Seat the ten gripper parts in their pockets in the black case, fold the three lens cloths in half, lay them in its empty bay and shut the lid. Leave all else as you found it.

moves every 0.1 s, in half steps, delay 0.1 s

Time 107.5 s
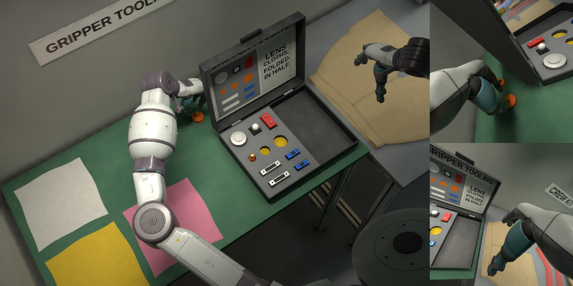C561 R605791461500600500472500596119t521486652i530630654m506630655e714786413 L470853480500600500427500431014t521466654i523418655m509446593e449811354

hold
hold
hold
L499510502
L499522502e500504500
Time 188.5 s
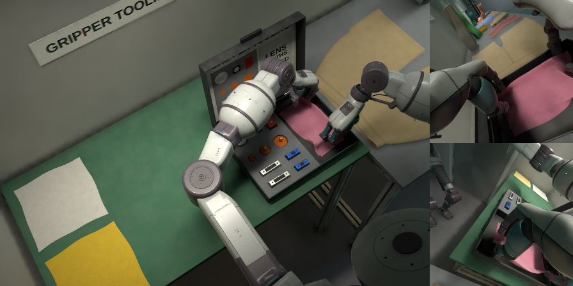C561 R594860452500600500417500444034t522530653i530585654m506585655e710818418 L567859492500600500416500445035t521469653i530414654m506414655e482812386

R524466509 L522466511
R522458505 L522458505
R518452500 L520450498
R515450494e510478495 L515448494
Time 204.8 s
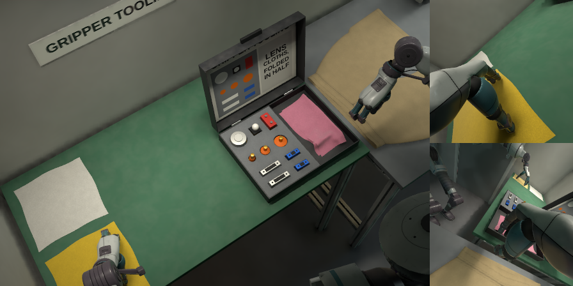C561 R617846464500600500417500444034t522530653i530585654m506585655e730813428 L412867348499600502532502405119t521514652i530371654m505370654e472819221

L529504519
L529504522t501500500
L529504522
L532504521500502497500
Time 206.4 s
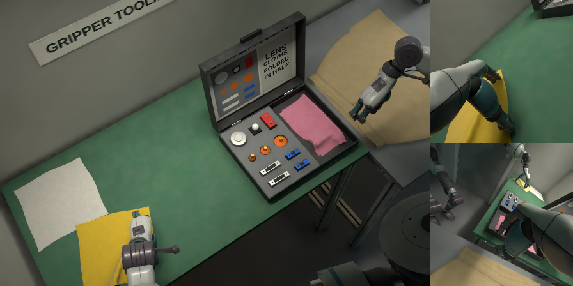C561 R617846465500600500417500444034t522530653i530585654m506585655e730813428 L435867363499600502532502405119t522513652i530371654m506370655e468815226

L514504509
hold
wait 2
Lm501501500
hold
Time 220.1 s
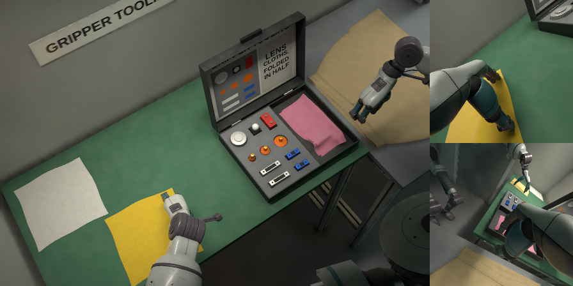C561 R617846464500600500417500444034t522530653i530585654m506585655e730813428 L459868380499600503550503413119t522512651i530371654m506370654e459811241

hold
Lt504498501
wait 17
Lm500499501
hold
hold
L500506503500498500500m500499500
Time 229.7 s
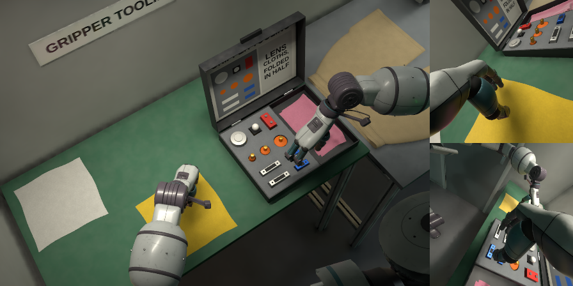C561 R555834416501600501416501445060t521518653i530598654m506598655e684798444 L465858401500600501483501402051t522475653i530406654m506401654e450811262

R416504442e415486507 L472500505501530498500
R417502443e414484503 L471500504501530498500i500498500
R417504443e413488500 L471502504503530500500
R418504442e413490497 L472502505502530501500
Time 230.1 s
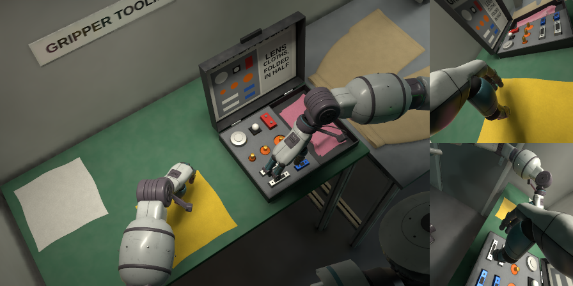C561 R539835406501600500416501445060t521518653i530598654m506598655e665795445 L460859402501600502464502407060t522482653i530402655m506401654e449812265

R417504443e416490494 L472502505500530500500
R416510445499500502500e414488490 L472502505500530500500
R414514443497500503500e414494488 L474502507501530498500
R414522443e409500484 L478506505500530500500
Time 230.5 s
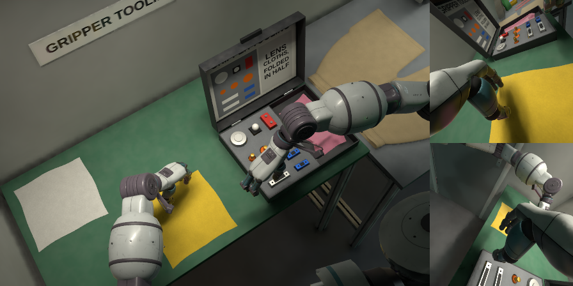C561 R520837392501600499417500445060t521518653i530598654m506598655e646793443 L454859403501600503442503419060t522482653i530402655m506401654e448812271

R413526445499500504500e413506482 L478504505500530500500
R413530445e412508478 L482504503500530500500
R415536446e416514476 L485506503500530500500
R417542446500500503500e414516472 L490508502500530500500
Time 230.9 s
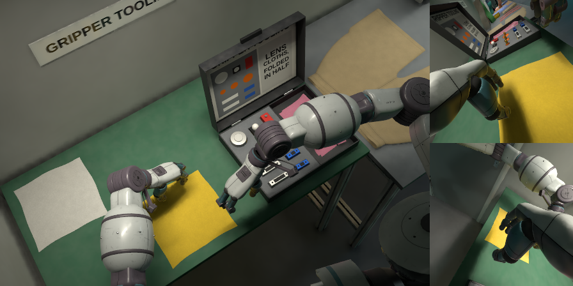C561 R501843380500600499417499445060t521518653i530598654m506598655e627794438 L450860404502600504425504434060t522482653i530402655m506401654e446812278

R419544450499500504500e422516471 L493508502500528500500
R425548452 L496518502500518500500
R430548456 L497526500
R435558459500500503500 L498522499
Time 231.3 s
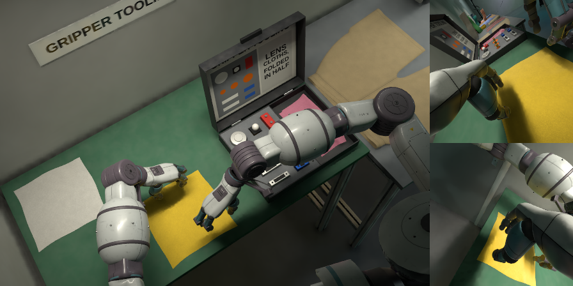C561 R487851371499600498417498445060t521518653i530598654m506598655e610798431 L449863404503600504417504444060t522482653i530402655m506401654e446813282

R442564464e445530472
R455558473 L502500501
R472544484
R487524494
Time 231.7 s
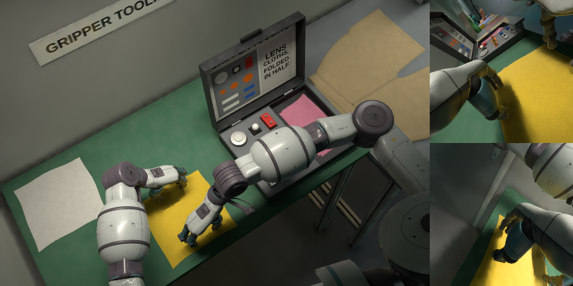C561 R476863364499600498417498445060t521518653i530598654m506598655e600804426 L449865404503600503417504444060t522482653i530402655m506401654e446813282

hold
hold
hold
hold
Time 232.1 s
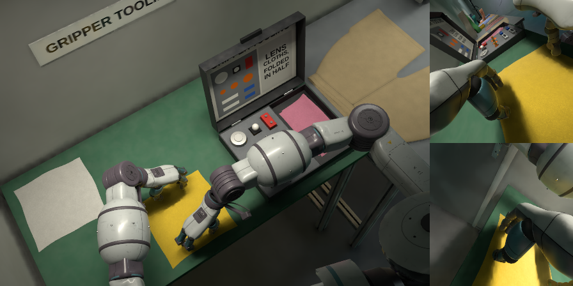C561 R475865363498600498417497445060t521518653i530598654m506598655e600805426 L449865404503600503417504444060t522482653i530402655m506401654e446813282

R502506501 L498506499
R505514504 L497512497
R506516505 L497514497
R503512503 L498510499
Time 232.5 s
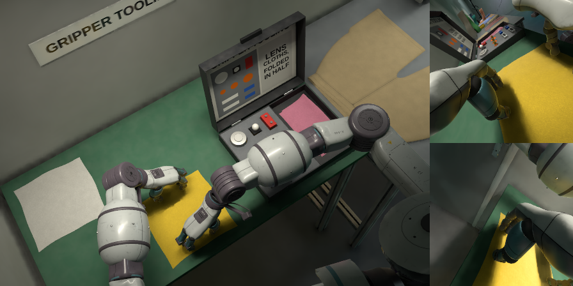C561 R476867364498600498417497445060t521518653i530598654m506598655e601806427 L448867404503600503417504444060t522482653i530402655m506401654e446814282

R500506500 L500508500
R498506499 L500506500
hold
hold
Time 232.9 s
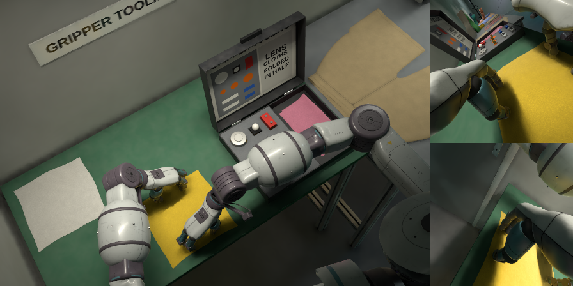C561 R476868364498600499417498445060t521518653i530598654m506598655e601807426 L449867404502600503417504444060t521482653i530402655m506401654e446814282

R500504500499500502500
L500508500
R500506500
L499506502t500500501
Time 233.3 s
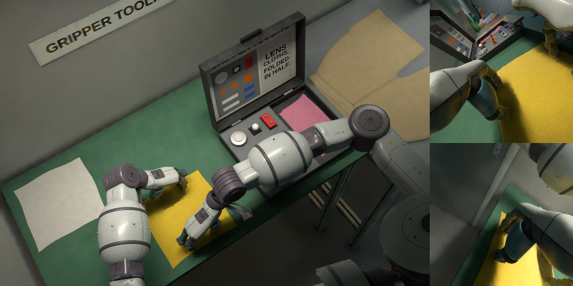C561 R476868364498600499417497445060t521518653i530598654m506598655e601807427 L449867404502600503417504444060t522482654i530402655m506401654e446814282

Rt501500500
hold
hold
Rt502500501
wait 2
R500506500500500500500 L500508500498500499500
R498506499501500498500t502500500 L500508500496500502500t499501499
hold
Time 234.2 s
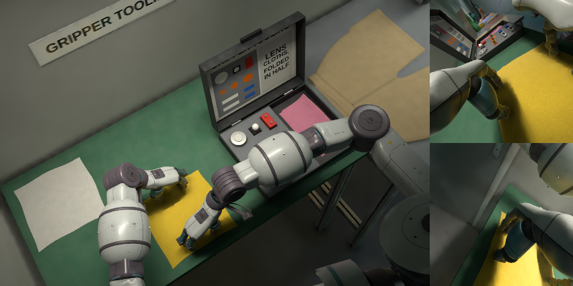C561 R476868364498600499417498444059t521518654i530598654m506598655e600806426 L449867404502600502417503444060t521482654i530402655m506401654e446814283

L499506502499500502500
Rt503500500 Lt500501500
hold
L500506500
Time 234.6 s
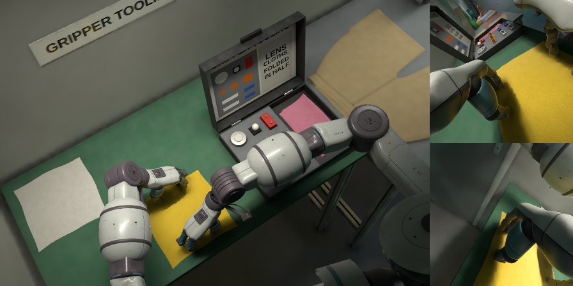C561 R476868364499600500417499444060t521518653i530598654m506598655e600806426 L449867404500600501417501444060t521482653i530402655m506402654e446814283

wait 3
R499506502500502497500 Li500499500m501500500
Rt503500500 Lt501501501
R498506499500500497500 L497508500
R500506500501500498500 L499508502498502499500
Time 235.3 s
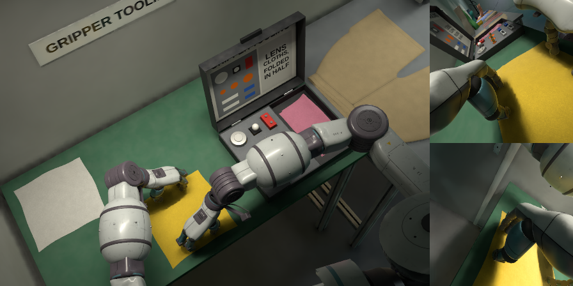C561 R476868364500600500417500445060t523518653i530598654m506598654e599806426 L449867404500600501417501444060t521482653i530402655m506402654e446814283

Rt500499500m500501500 Lm499500500
Rt498500500
R499508502 L498508499
Ri500500501
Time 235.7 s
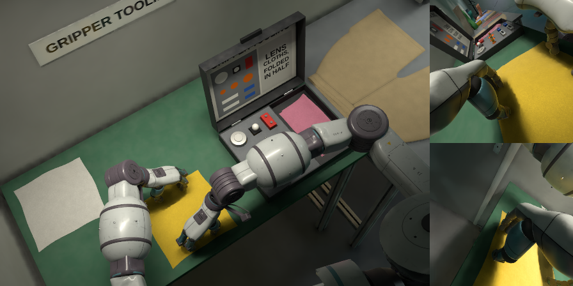C561 R476868364500600500417500445060t523517653i530598654m506598654e599806426 L449867404500600500417500445060t521482654i530401655m506402654e445814284

Rt498500500
Rm500501501
Ri500501500
Lt501501500
Ri500502500
Rt500504500i500496500m500496500 Lt500497500i500503500m500503500
Rt500507500i500493500m500493500 Lt500493500i500507500m500507500
R500506503t500510500i500489500m500489500 Lt500490500i500510500m500510500
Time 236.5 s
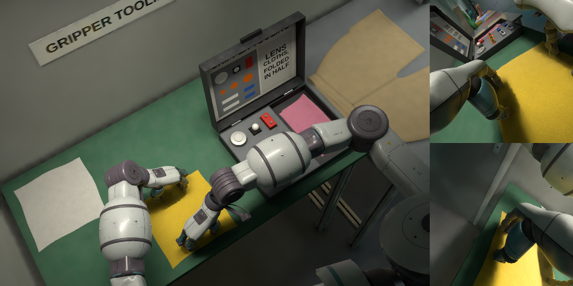C561 R476868363500600500417500445057t521519653i530596655m506596655e599806426 L449867404500600500417500445057t521481654i530404655m505405654e445814284

Rt500512500i500487500m500488500 Lt500488500i500512500m500511500
Rt500511500i500501500m500489500 Lt501488499i500512500m500511500
R500508503t500510500i500503499m500489500 Lt501487499i500512500m500511500
Rt500509500m500494500 L502508504501500498500t501486499i500505500m500505500
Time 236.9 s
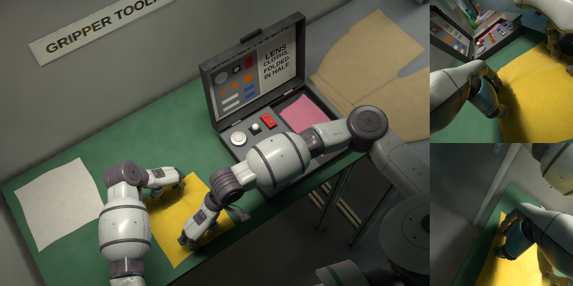C561 R476868363500600500417500445037t521531654i530592655m506583655e599806426 L448867403500600500417500444039t521476654i530416655m505417654e445814284

Rt500504500m500496500 Lt500488500i500506500m500504500
R499506502t500505500 Lt500494498i500507498m500503499
Rt500505498i500497500m500498499 Lt501484495i500513496m501507498
Rt501515496i500490499m500495498 Lt502478493i500516495m501510497
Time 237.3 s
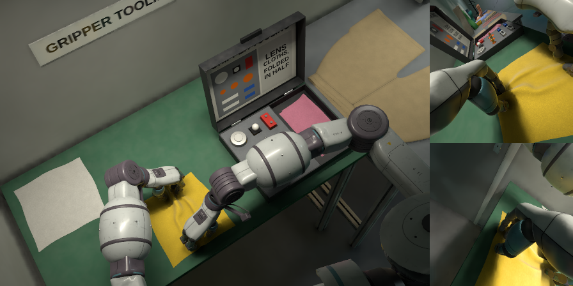C561 R476868364501600501417501445032t521534654i530595654m506578655e599805425 L448867404500600500417500444022t521466653i530425654m506423654e445814284

Rt502524493i500485498m500492497
Rt502520493i500485497
R502506501t501513496i500488498m500494499 L500502500t500495499i499505499m500502500
Ri500493498m500496499 L500504500t500499500i499502500m500500501
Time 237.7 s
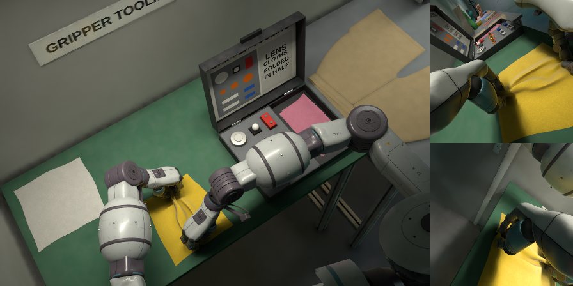C561 R476868364501600500417501445000t523557647i530581652m506570652e599806425 L449868404501600500417501444000t522452649i530433652m506432651e445814283

Ri500495499 L500506500t500502502i500501501m500499502
R500504503t500500501i500497500m500498500 Lt500503502i500500501
R499504502t499496502i500500501m500499501 Lt500504502i500499501
R499506502t499493503i500502501 Li500499501
Rt499492503i500503501m500500501 Lt500505502i500498501m499500501
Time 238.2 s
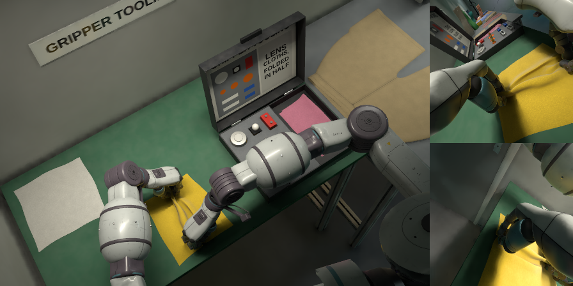C561 R476868363500600500417500445000t523558648i530578652m506567652e599806425 L449868404501600501417501444000t522453651i530434653m506432653e445814283

Rt499493503i500505501m500501501 Lt500506502
Rt499494503i500505502
Rt500495502i500506502m500502501
L497508500
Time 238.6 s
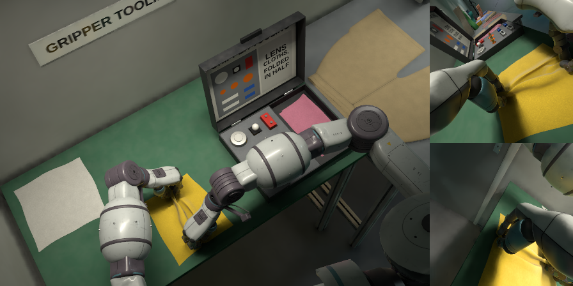C561 R476868364500600500417500445003t522550651i530579653m506568653e599806425 L449868404500600501417501445000t522454651i530434653m506432654e445814283

Rm500500501
Rt500495502m500500501
Lt500506502
R499506502
hold
Li500499501
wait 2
Lm500500501
hold
L497508500t500505501
Li500499501
Lt500504501
L496508499
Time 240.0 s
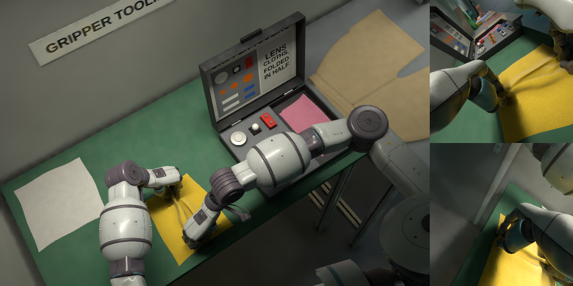C561 R476868363500600500417501445005t522549652i530581653m506568654e599806425 L449867404501600501417501445003t522456652i530434654m506432654e445814284

Lm500501500
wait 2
R499506502t500501500i500500501m500498500 L497508500t500497499i500503499m500502499
Rt501509497i500495499m500496498 L497506500t501489497i500508497m501504498
R499504502t502517493i500490497m500493497 Lt502481494i500513495m501507497
Rt502518493i500488497m500493497 Lt502481493i499513494
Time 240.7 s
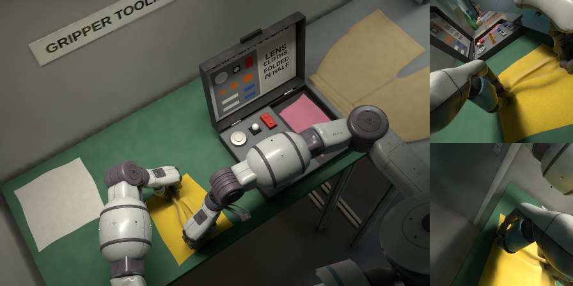C561 R476868363500600500417501445000t523556650i530577653m506565653e599806425 L449868404501600501417501444000t522454652i530435654m506436653e445814283

Lt502481493m500505498
Li499514494
R499504502
Rt501511495i500491497m501496498
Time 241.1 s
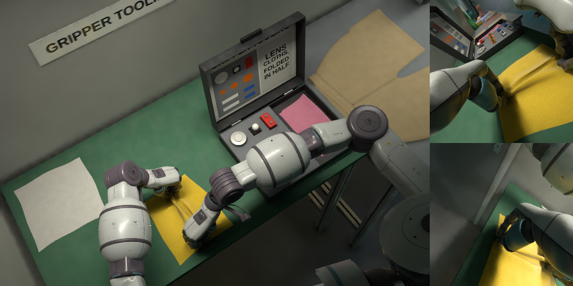C561 R476868364500600500417501445000t523559649i530576653m506562652e599806425 L449867404501600501417501444000t522453652i530435654m506439652e445814283

L500504500t502481493
Rm501496499
Li499515494
hold
Lm500503498
Lm500504499
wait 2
R500498500 L500500500t503480493i500516494
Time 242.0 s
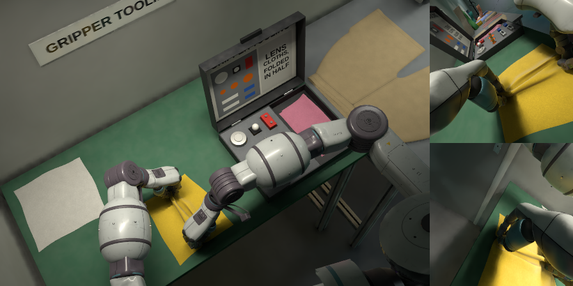C561 R476868364500600500417501445000t524559649i530576653m506561653e599806425 L449867404501600500417501444000t521453652i529435654m506440653e445814283

R500494500 L500496500
R500488500 L500490500
R500484500 L500484500t502479493m501504498
R500482500 L500482500
